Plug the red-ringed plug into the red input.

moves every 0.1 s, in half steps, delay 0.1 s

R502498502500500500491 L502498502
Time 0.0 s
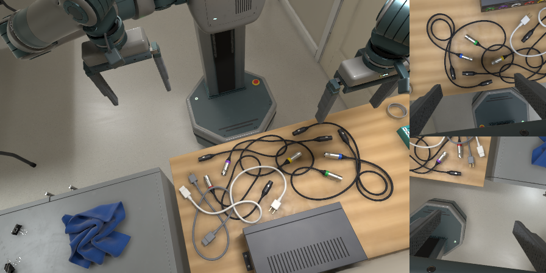C562 R443627349500600500403500476128e374597381 L569641335500600500403500476128e618598401

R506506494500502500500
R516522482498508500491e510492494
R528542464498528502500e516478494
R538560448496554504490e524460496
R539568440494576506500e534462488
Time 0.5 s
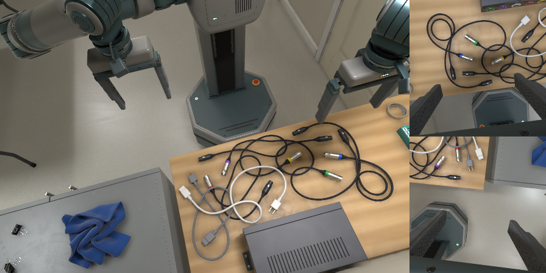C562 R446632344499600500401499488100e376595381 L569640335500600500403500476128e617597401

R539568440492590508491e542472478
R536566444492598508500e548484470
R536566448492600508491 L500498504
R534566450494600508500
R534566452496600510490
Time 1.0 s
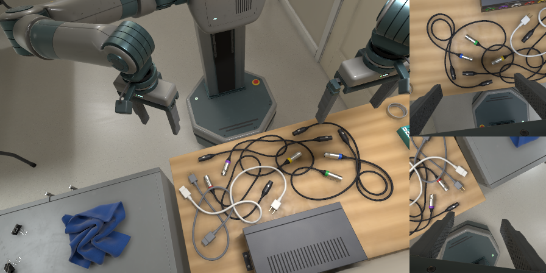C562 R452644334493600499411494544082e383591377 L569641335500600500403500476128e617598401

R536566454498600510500
R536568456500600510491e570510455
R536568458500600510500
R534570460502600510491
R534570462502598510500
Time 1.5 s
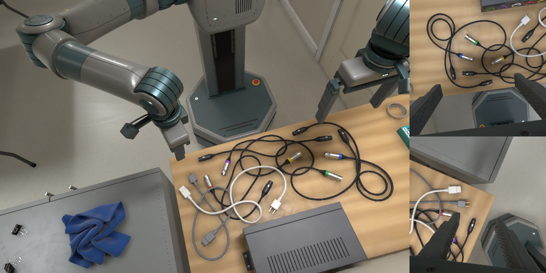C562 R460659323487599507466489593054e398593367 L569641335500600500403500476128e618598401

R536572464504598508491
R538574466504598508500
R536576468506600506490e560540466
R536576470508600504500e554542470
R536578474508600504491
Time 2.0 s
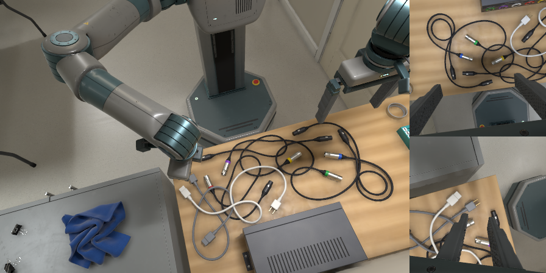C562 R466673317490598519526485595035e408599361 L569641335500600500403500476128e618598401

R538582478508600502500
R538586482508600502500
R534590488508590500500
R530594494506576500500
R524582500504552498500
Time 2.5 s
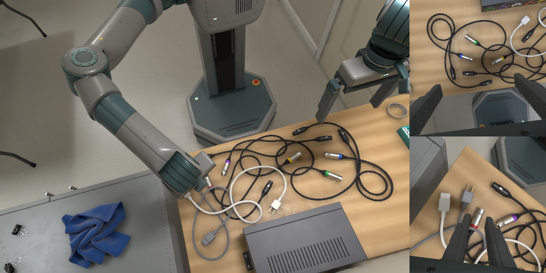C562 R473690312504596528579480558026e414608357 L569641335500600500403500476128e618597401

R516560504502530498500
R508536506500514498500
R504516506
hold
hold
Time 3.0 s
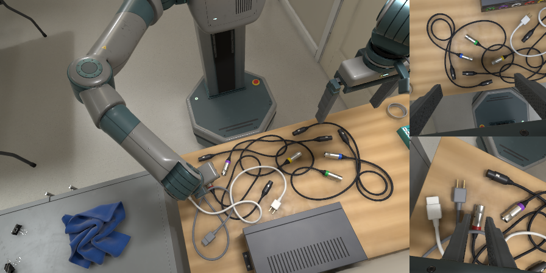C562 R475700313509596528588479543026e413615356 L569641335500600500403500476128e618597401

hold
hold
hold
R500496504
R500494504
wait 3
R502500504
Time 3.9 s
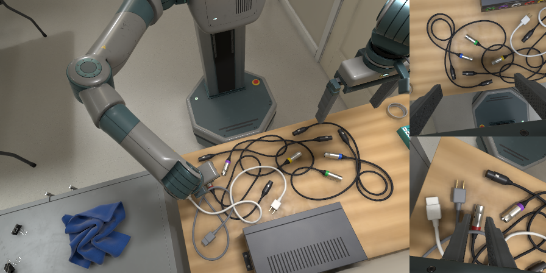C562 R475700313510596528588479543026e413615356 L569641335500600500403500476128e618598401

R504504504500502500500
R508512504500504500500
R510522502500506500500
R512532500500506500500
R510532498
R508528498
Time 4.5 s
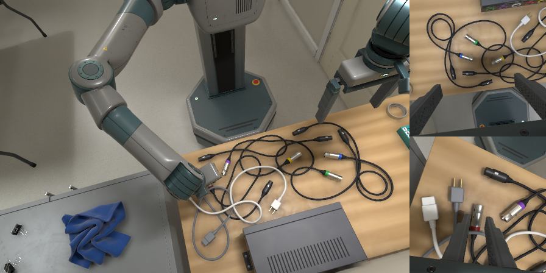C562 R477703313510596528589479541026e414617356 L569641335500600500403500476128e618598401

R506518500
R504510502
R502504502
hold
hold
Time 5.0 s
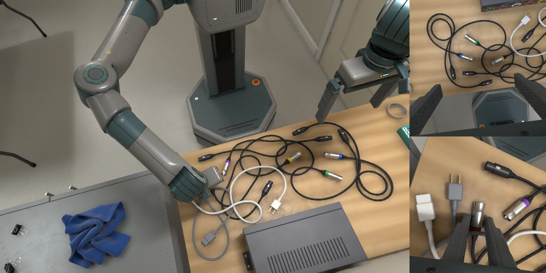C562 R478707313510596528589479540026e415619355 L569641335500600500403500476128e618597401

R500500502498500500474
hold
hold
R500498502
hold
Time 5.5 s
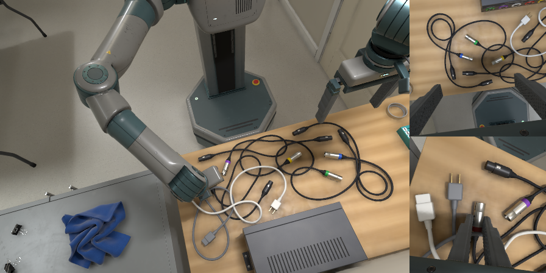C562 R478707312511596527589479540017e415619355 L569641335500600500403500476128e618598401

hold
R498496510
R494492520e494488502
R484486542e470480510
R477476560500502500500
R473460574500514500500
R475444578500530500500
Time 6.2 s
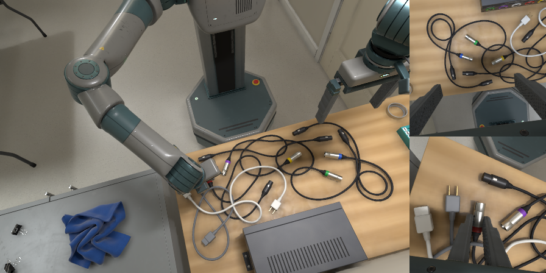C562 R476705318510596526590480539017e410616357 L569641335500600500403500476128e618597401

R495444568502548498500
R518454556502564498500
R536470542502574500500
R546482534502578502500
R550488528502580506500e508470502
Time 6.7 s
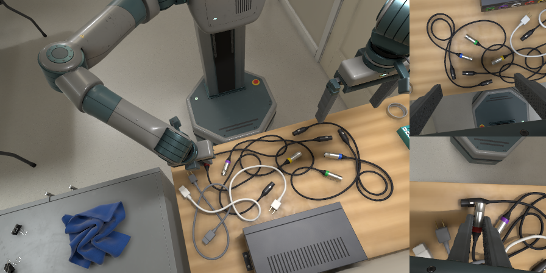C562 R477697330519596521598479504017e397609363 L569641335500600500403500476128e618598401

R552494526502580510500e526462496
R554494520504578516500
R554496516508578520500
R554496510512576524500
R552498506516576524500
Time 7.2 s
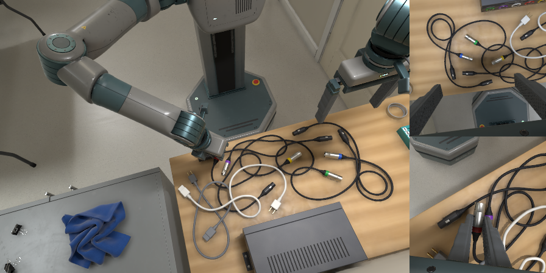C562 R488696334518597513585491448017e405600362 L569641335500600500403500476128e618597401

R552498502518576522500
R550498500520576520500
R552498496522576518500
R552498494524576516500
R552498492526574514500
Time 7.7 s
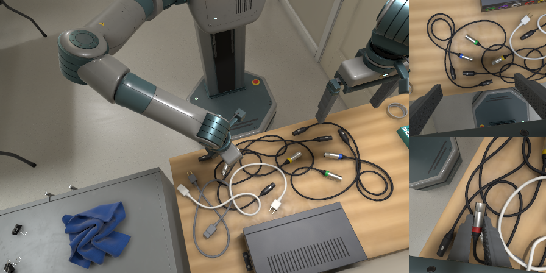C562 R498696333513597519548511413017e420597358 L569641335500600500403500476128e618597401

R550498490526574512500
R550496488528574508500
R550496484528576504500
R548496482528576500500
R548498480528576498500e524528490
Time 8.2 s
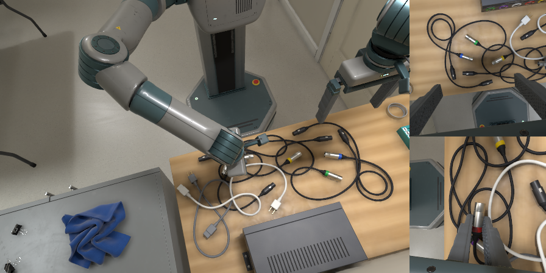C562 R508696330520593529499530405017e429601355 L569641335500600500403500476128e618597401

R546498476528574494500e512528492
R544498472528574492500
R540498468528576488500
R536498464526576486500
R534496462526576484500
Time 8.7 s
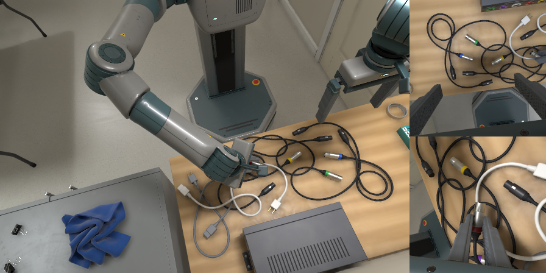C562 R517696324541586531456548424017e428605354 L569641335500600500403500476128e618597401

R532496460524576480500e470520500
R530496458522576478500e476500504
R526496454518576476500e480484506
R524496448518574472500e476494506
R523498438516570468500e470522502
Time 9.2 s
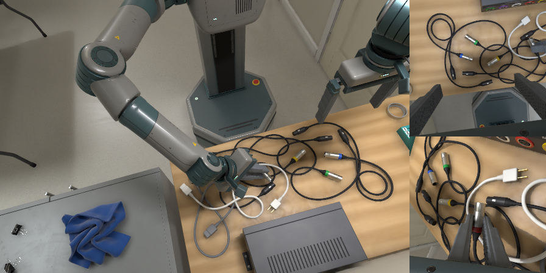C562 R523696315566574515435566461017e423604355 L569640335500600500403500476128e618597401

R525504424516558464500
R527510414514542462500
R525514414510526468500
R521516426
R516514448
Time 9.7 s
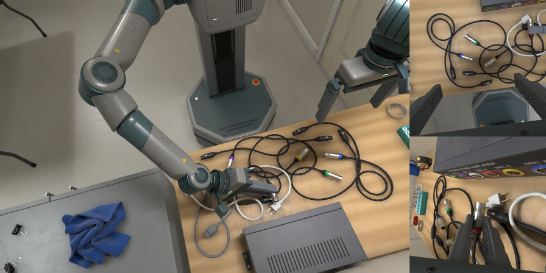C562 R527698301581558502443581485017e419616354 L569641335500600500403500476128e618598401

R512510468
hold
hold
hold
hold
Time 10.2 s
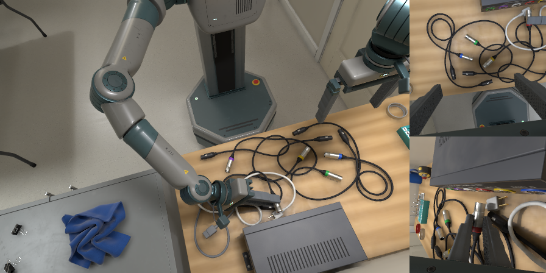C562 R529700296583556500445582486017e423623353 L569641335500600500403500476128e618598401

hold
R500498490504500496500
R500498480508502492500
R502498476
R504498478
R504498486
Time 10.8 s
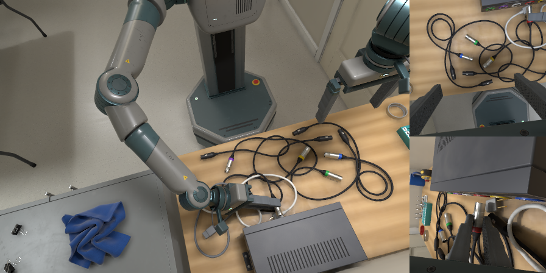C562 R529700292585553502447584490017e425626353 L569641335500600500403500476128e618598401

R502498492500500498500
hold
R500498498
hold
hold
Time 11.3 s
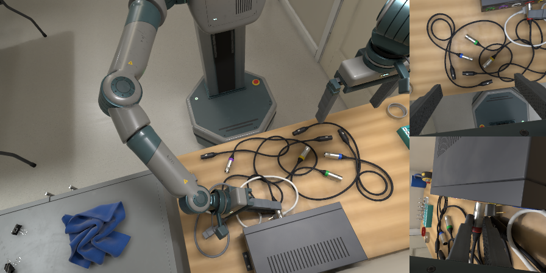C562 R529700291585553502448585490017e426628352 L569641335500600500403500476128e618598401

hold
R502498500
R502498498
R502498496
R502498496
R502498492
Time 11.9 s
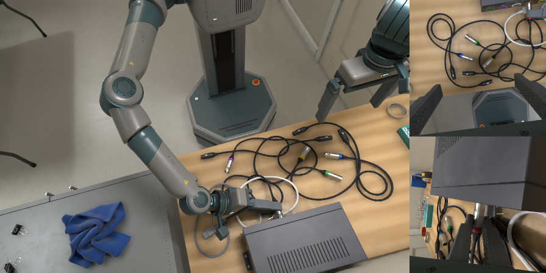C562 R530700290585553502448585490017e427628352 L569640335500600500403500476128e618598401

R504498488
hold
hold
hold
R504498488
hold
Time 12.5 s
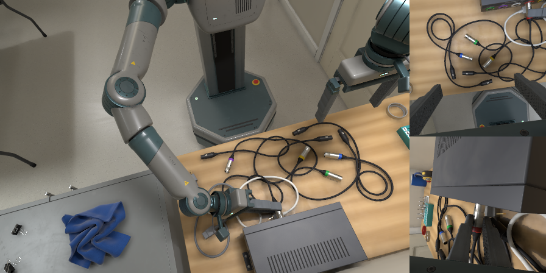C562 R530700290585552504448585490017e429629352 L569640336500600500403500476128e617598401

hold
R500498494
R498496500498506500500
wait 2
R498496498498502500500
R498496496
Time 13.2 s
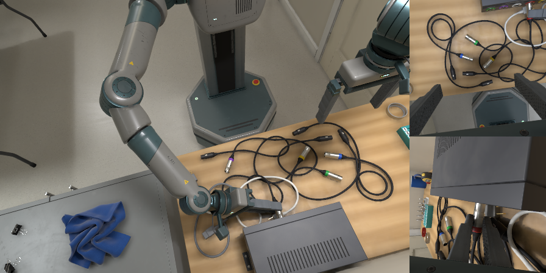C562 R530700290585553502448585490017e427628352 L569641335500600500403500476128e618598401

R500496492
R500496490 L500498502
hold
hold
hold
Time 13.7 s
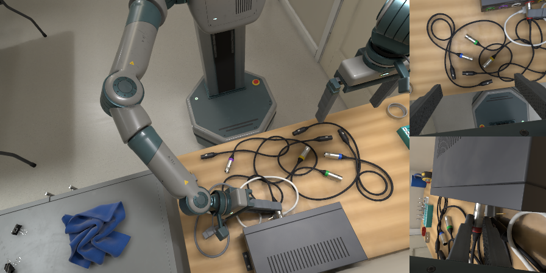C562 R530700290585553503448585490017e428628352 L569640335500600500403500476128e617598401

L500500502
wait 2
R498498496
R496496504
R496496506
hold
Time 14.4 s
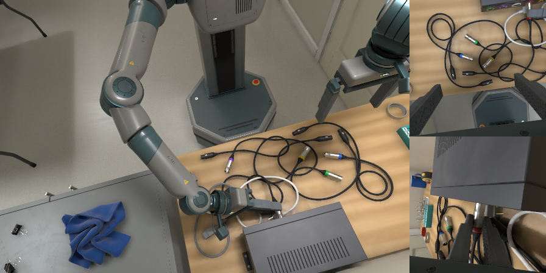C562 R529700290585553501448585490017e426628352 L569641335500600500403500476128e618598401

hold
hold
R500498504 L500498502
L500498502
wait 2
R500498500
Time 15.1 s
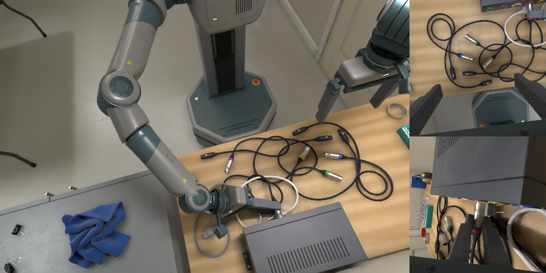C562 R529700291585553501448585490017e426627352 L569641335500600500403500476128e618598401

R500498498
R502498496
R502498494
R502498492
R502496492
R502496492
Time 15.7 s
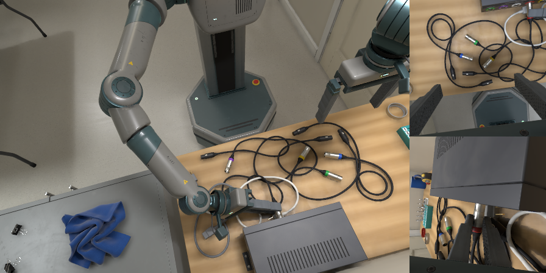C562 R529700290585553502448585490017e427628352 L569641335500600500403500476128e618598401

hold
hold
hold
R502498496
R500498500
R500498500498502504500
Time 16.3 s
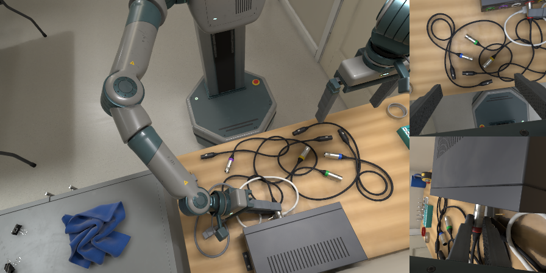C562 R529700290585553502448585490017e428628352 L569640335500600500403500476128e617598401

R500498500496502508500
R500498498496502510500
R500498498496500510500
R502496496498500506500
R502496494
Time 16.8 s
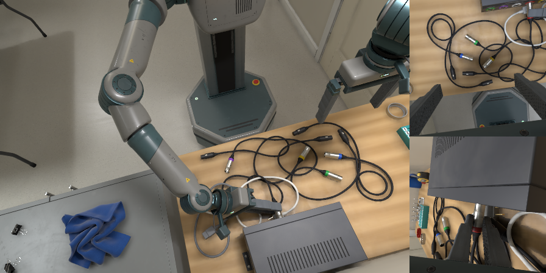C562 R529700290582557501444582489017e429625352 L569641335500600500403500476128e618598401

hold
hold
hold
hold
R502498494
R504498488496502498500
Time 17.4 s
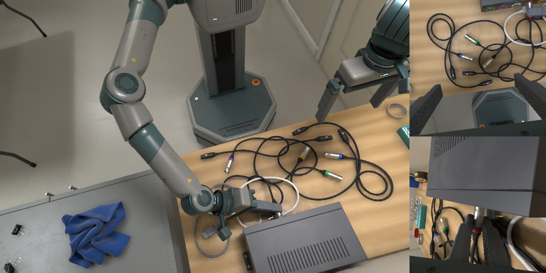C562 R529700289582558501443581489017e430624352 L569640335500600500403500476128e617598401

R506498482
R506498478494502498500
R506498478
R508496476
R508496476
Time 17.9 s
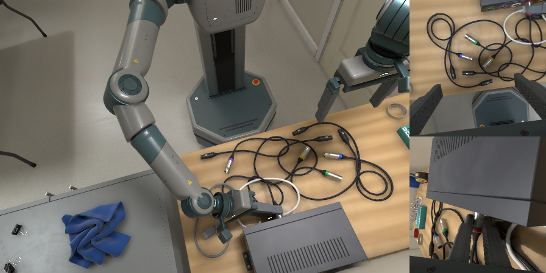C562 R530700287582557501443581487017e432627352 L569640336500600500403500476128e617598401

R506496480
R504496488
R502496492
R502496494
hold
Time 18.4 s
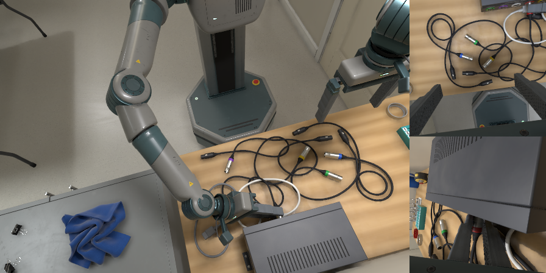C562 R530700287582557501443581487017e433627352 L569640335500600500403500476128e617598401

hold
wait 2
R502496500
R500496506
R500496508
hold
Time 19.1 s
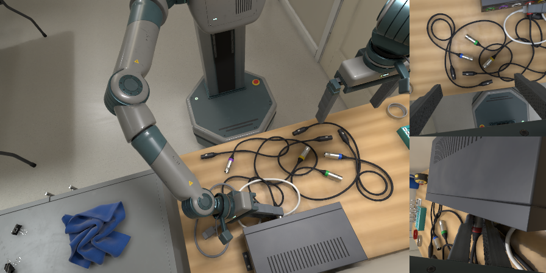C562 R530700287582557500443581487017e431626352 L569641335500600500403500476128e618598401

hold
hold
hold
R502494506500500500510
R502494504500500500513
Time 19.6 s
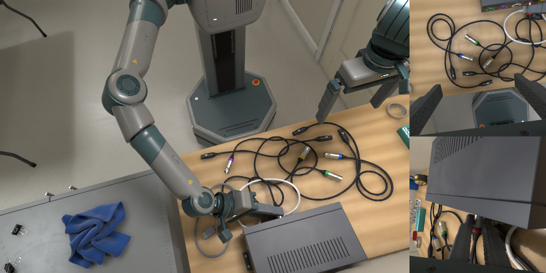C562 R530700287582557499443581487027e430625352 L569641335500600500403500476128e618598401

R494492504
R488490506500500500510
R472470512
R458454522500500500510
R446426532
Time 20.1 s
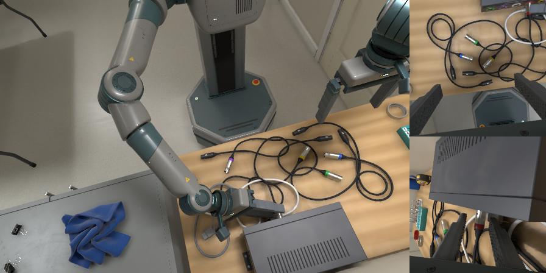C562 R528697288582557499443581487050e428624352 L569641335500600500403500476128e618598401

R438410543
R438398551
R442400552
R454414546
R466434536
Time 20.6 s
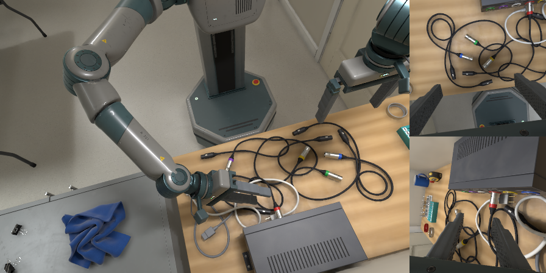C562 R517680296582557498443581487050e413609357 L569640335500600500403500476128e618598401

R480458524
hold
hold
hold
hold
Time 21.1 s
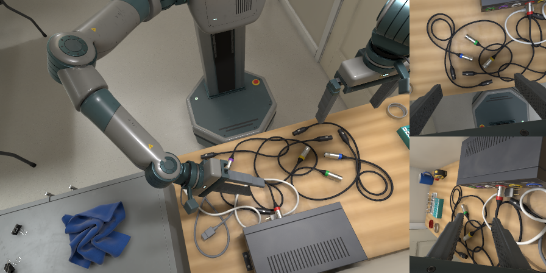C562 R513674299582557498443581487050e407601361 L569641335500600500403500476128e617598401

hold
hold
hold
hold
hold
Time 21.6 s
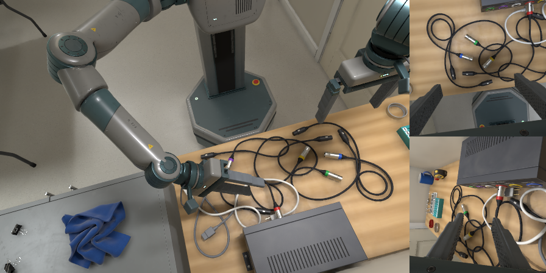C562 R513674299582557499443581487050e407601361 L569641335500600500403500476128e617598401

hold
